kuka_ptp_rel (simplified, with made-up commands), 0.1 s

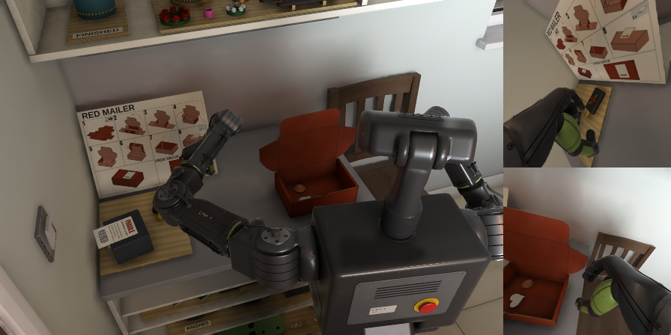R joints 43 33 -18 116 47 -91 46, 518 -161 983, 9 41 -91, 100 -1 10, 40, tips 15 20 124, 24 74 125, 6 74 125, -10 40 66, -22 39 60. L joints 75 45 -67 84 38 -115 79, 533 395 922, -25 13 -96, -46 -89 0, 27, tips 17 -18 107, 16 -76 108, 6 -43 74, -10 -40 66, -21 -39 59. Torso joints 363. Base. Camera -445 299 1794, 75 -6 -66, -11 -99 -3

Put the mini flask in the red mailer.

L: PTP_REL {A1 0.89, A2 -0.41, A3 -0.80, A4 -3.89, A5 1.01, A6 0.18, A7 2.21}
L: GRIP(26.5)
